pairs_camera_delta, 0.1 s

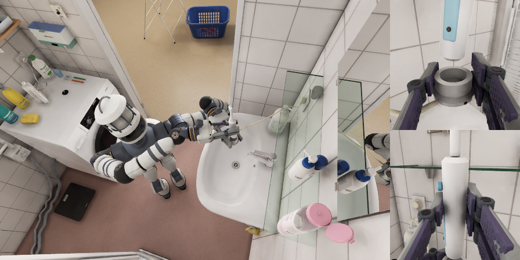R 152 -12 843, 98 -17 -13, 8 87 -48, 25. L 169 44 931, 50 75 -44, -86 47 -18, 43. Camera 2053, -9 -48 -87

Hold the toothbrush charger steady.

R: position x=+0 y=+0 z=+0 grip=-25 | L: position x=-1 y=+0 z=+0 grip=-10
